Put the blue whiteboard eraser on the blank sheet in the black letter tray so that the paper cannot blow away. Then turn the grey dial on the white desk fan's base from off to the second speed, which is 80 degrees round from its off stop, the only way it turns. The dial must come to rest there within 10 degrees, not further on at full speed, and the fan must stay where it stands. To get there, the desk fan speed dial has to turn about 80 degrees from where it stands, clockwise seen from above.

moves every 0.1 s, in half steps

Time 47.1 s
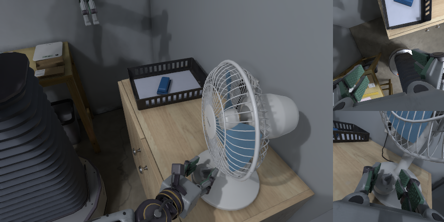C543 R520633328559537572577500437050e403567252 L421575466500600500537500407112e344541527

R514506523
R507502517500498500500
R502500507
hold
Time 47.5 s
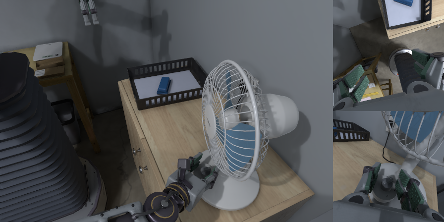C543 R524635333557538573579500438050e406571255 L420575466500600500537500407112e344541527

hold
R497496501500500500470
hold
hold
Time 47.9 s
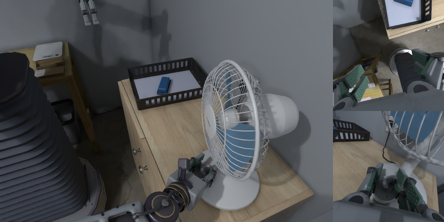C543 R524635333557538573579500438031e406571255 L421575466500600500537500407112e344541527

hold
hold
hold
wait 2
R495496503500512500500
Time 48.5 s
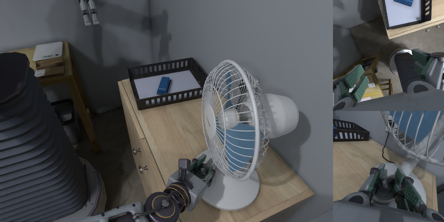C543 R524635333558538572578500437030e406571255 L421575466500600500537500407112e343541527

R496496501500524500500
R496496501500528500500
R496496501500528500500
R496496501500524500500
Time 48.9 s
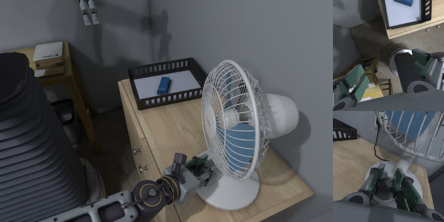C543 R524635333572538558563500422030e404571253 L420575466500600500537500407112e343541527

R495498503500520500500
R493498502500520500500
R493498502500526500500
R493500502500530500500
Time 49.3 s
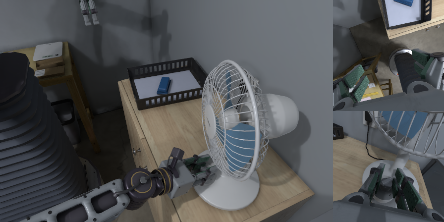C543 R524635333581538544548500412030e401575253 L421575466500600500537500407112e344541527

R493500502500534500500e490550512
R493500502500536500500
R493500502500536500500
R493500502500536500500
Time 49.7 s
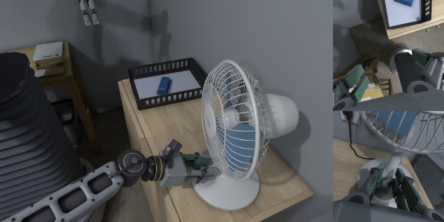C543 R524635333590538521523500403030e399585255 L421575466500600500537500407112e344541527

R493500502500536500500
R492502504499538502500
R492502504501538503500
R492502504501536503500e517558554
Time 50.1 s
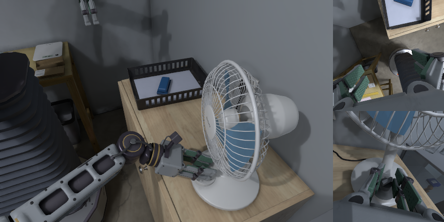C543 R524634333592538494494499400030e400599264 L421575466500600500537500407112e344541527

R492502504501536503500
R492502504501536503500
R494502505501538503500
R494502506501536503500
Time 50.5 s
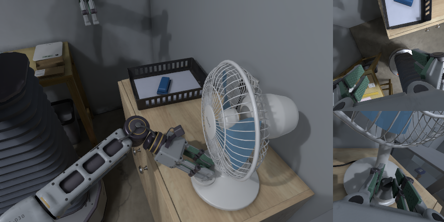C543 R524634333588538472470499405030e404609276 L420575466500600500537500407112e344541527

R492504506501530503500
R492504506501522503500
R492504506501512503500
hold
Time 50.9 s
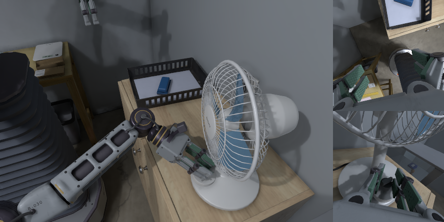C543 R524634333582537457454499411030e407614285 L420575466500600500537500407112e344541527

hold
hold
R492502506501498503511
hold
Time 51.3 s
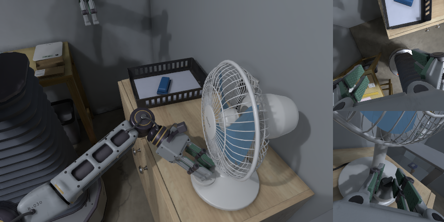C543 R524635333582538458455499411036e407614285 L420575466500600500537500407112e344541527

R491500508
R492494504
R488492505
R481488508e503498499
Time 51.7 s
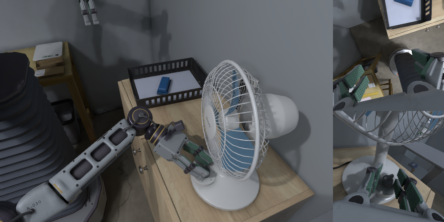C543 R522634335582539458455499411041e406615285 L420575466500600500537500407112e344541527

R464482516e499498497
R448474525501500498540e494504498
R433466533501500498540e490508499
R425464537500500500540e491510503
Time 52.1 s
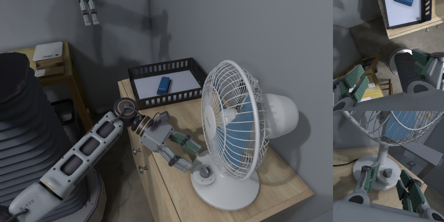C543 R512630340582538458455500411056e404615283 L420575466500600500537500407112e344542527

R430464535500502500540e494508506
R440470529500502500538
R455478521
R470484514
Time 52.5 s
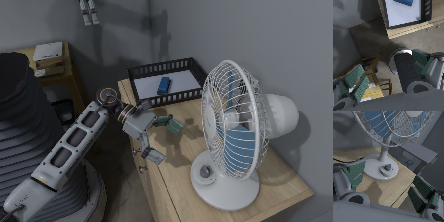C543 R499624346582539458454500411112e403616284 L420575466500600500537500407112e344541527

R486490506
hold
R498496499
hold
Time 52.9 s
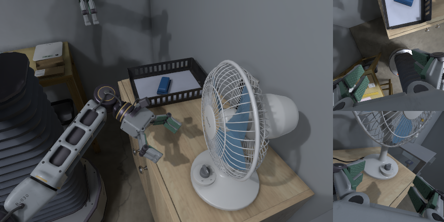C543 R498623347582538458454500411112e403617284 L420575466500600500537500407112e344541527

hold
hold
hold
R501498498
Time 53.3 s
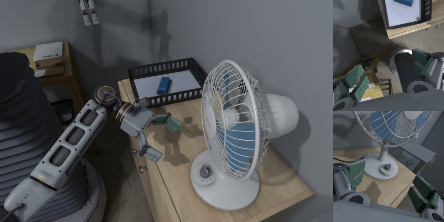C543 R498623347582538458454500411112e403617284 L420575466500600500537500407112e344541527

hold
hold
hold
hold
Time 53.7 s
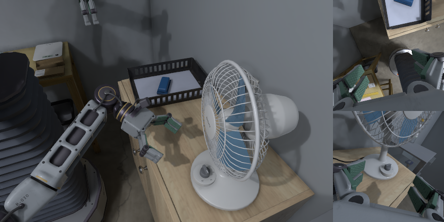C543 R498623347582538458454500411112e403617284 L420575466500600500537500407112e344541527

hold
hold
hold
hold
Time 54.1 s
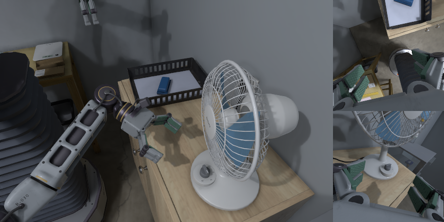C543 R498623347582538458454500411112e403617284 L420575466500600500537500407112e344541527

hold
hold
hold
hold
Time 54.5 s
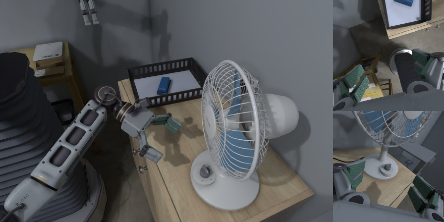C543 R498623347582538458454500411112e403617284 L420575466500600500537500407112e344541527

hold
hold
hold
hold
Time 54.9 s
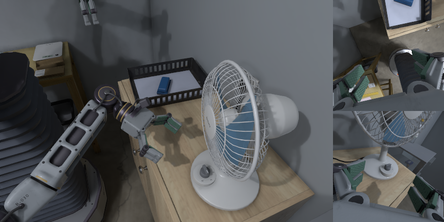C543 R498623347582538458454500411112e403617284 L420575466500600500537500407112e344541527

hold
hold
hold
hold
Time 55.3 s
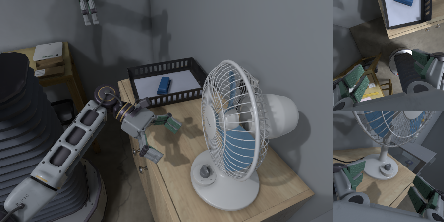C543 R498623347582538458454500411112e403617284 L420575466500600500537500407112e344541527

hold
hold
hold
hold
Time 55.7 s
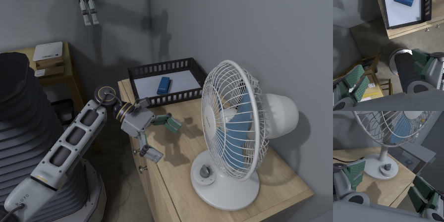C543 R498623347582538458454500411112e403617284 L420575466500600500537500407112e344541527

hold
hold
hold
hold
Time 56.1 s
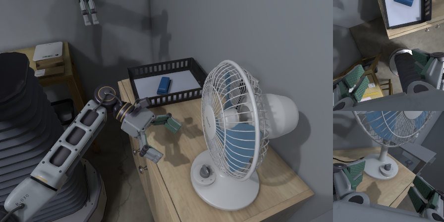C543 R498623347582538458454500411112e403617284 L420575466500600500537500407112e344541527

hold
hold
hold
hold
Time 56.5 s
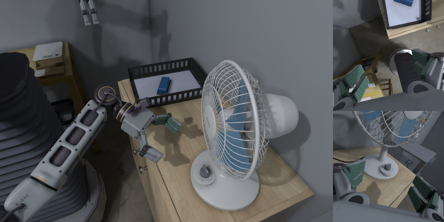C543 R498623347582538458454500411112e403617284 L420575466500600500537500407112e344541527

hold
hold
hold
hold
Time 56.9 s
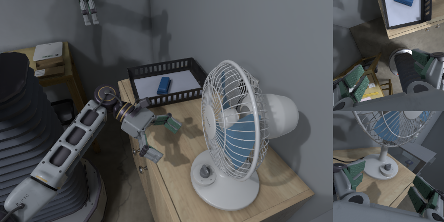C543 R498623347582538458454500411112e403617284 L420575466500600500537500407112e344541527

hold
hold
hold
hold
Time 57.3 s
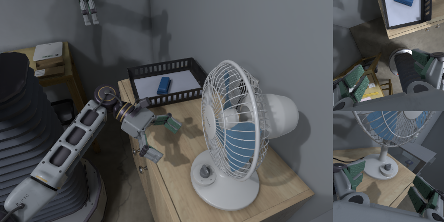C543 R498623347582538458454500411112e403617284 L420575466500600500537500407112e344541527

done
